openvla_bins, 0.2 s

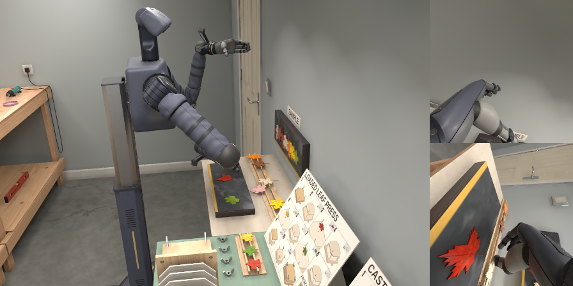R 107 115 1816, 74 67 7, 25 -38 89, 6, tips 15 31 124, 16 61 125, 6 44 74, -10 40 66, -21 39 59. L 106 -448 1861, 45 50 -74, -86 47 -20, 96, tips 15 12 123, 21 -106 124, 4 -106 125, -13 -107 122, -28 -104 102. Camera 857, -5 -93 -37

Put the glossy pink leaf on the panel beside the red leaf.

128 128 128 128 128 128 5 128 129 128 128 126 128 128 128 128 128 128 128 128 128 128 128 128 128 128 128 128 255 128 128 128 128 128 128 128 128 128 128 128 128 128 128 128
